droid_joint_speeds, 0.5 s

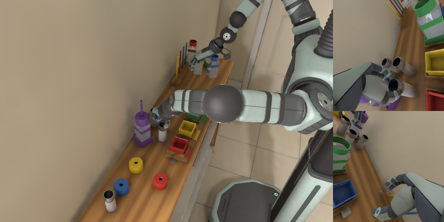R joints 145 19 15 127 11 17 -25, 476 -165 161, 2 -2 -100, 95 31 1, 58, tips 13 4 104, 20 74 105, 5 74 105, -8 34 55. L joints 120 40 35 107 16 3 -67, 525 170 101, 1 1 -100, -77 64 0, 26, tips 12 -18 105, 20 -57 106, 5 -57 105, -8 -34 51. Torso joints 788. Base. Camera 245 875 875, 26 -69 -68, -93 -37 2

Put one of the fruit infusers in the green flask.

[0.00, 0.59, -0.56, -0.65, -0.46, -0.81, -1.07, 0.28, 0.000, 0.000, 0.000, 0.000, 0.000, 0.000, 0.000, 0.000, 0.000, 0.000, 0.000, 0.000, 0.49, 0.00, 0.18, 0.46, 0.38, -0.02, 0.44, 0.87, 0.001, -0.002, -0.002, 0.000, 0.003, -0.001, 0.000, 0.002, -0.002, 0.000, -0.002, -0.006, -0.001, 0.000, 0.000, 0.000]
